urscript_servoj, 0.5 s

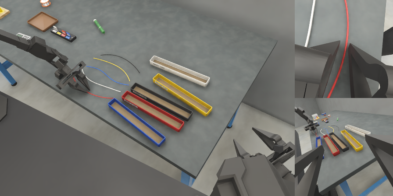R joints -50 2 141 71 95 33, 329 -492 192, 53 84 -12, 85 -53 3, 66. L joints 29 25 120 73 40 52, 359 163 11, -5 -68 -74, -100 9 -2, 15. Camera -56 -451 850, 47 34 -81, 48 -87 -9
servoj([-0.8761, 0.0435, 2.4558, 1.2439, 1.6574, 0.5786]) # right
rq_move(0) # right
servoj([0.5016, 0.4367, 2.0953, 1.2744, 0.6995, 0.9131]) # left
rq_move(199) # left

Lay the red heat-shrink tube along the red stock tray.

servoj([0.5037, 0.4326, 2.0951, 1.2566, 0.7036, 0.9402]) # left
rq_move(249) # left
